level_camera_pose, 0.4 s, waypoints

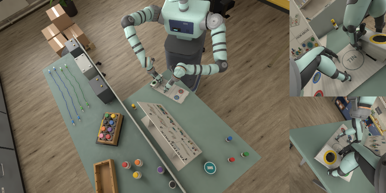R -103 1059 675, -12 99 10, 72 15 -68, 32, tips 12 7 105, 13 68 106, 5 36 59. L -27 1078 606, -17 98 13, 65 1 76, 45, tips 17 0 105, 13 -80 105, 5 -36 62. Base. Camera 1092, -17 88 45, 98 19 0
R474765419488599510572515432032t500500500i500500500m500500500 L493770402483598513565501576045t500500500i500500500m500500500 B500500500

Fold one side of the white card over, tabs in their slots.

R474765418482597515571524433017t501507500i501495500m500501500 L493771402484598514565500576044t498502499i500504501m500500501
